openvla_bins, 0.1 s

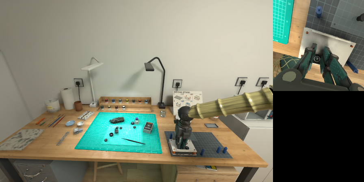R 284 343 688, 1 93 37, 100 1 -4, 21. Base. Camera 646, 0 -93 -38

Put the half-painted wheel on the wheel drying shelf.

128 128 128 128 128 128 71 128 128 128
